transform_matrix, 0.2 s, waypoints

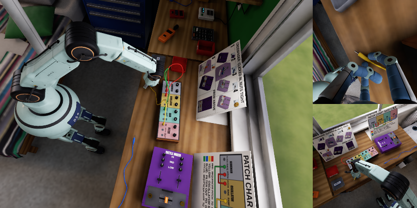R 467 272 898, -19 27 -94, 55 -76 -34, 26, tips 0 28 102, 15 9 146, -15 9 146. Base. Camera 555 -274 1759, -1 43 -90, 98 17 6
matrix: 0.810 0.553 -0.194 0.467 0.586 -0.762 0.274 0.272 0.004 -0.336 -0.942 0.898; gripper: 0.026; thumb: 0.000 0.028 0.102; index: 0.015 0.009 0.146; middle: -0.015 0.009 0.146
base: 0.000 0.000 0.000

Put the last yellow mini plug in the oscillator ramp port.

gripper: 0.022; thumb: 0.000 0.028 0.101; index: 0.012 0.006 0.146; middle: -0.011 0.007 0.146
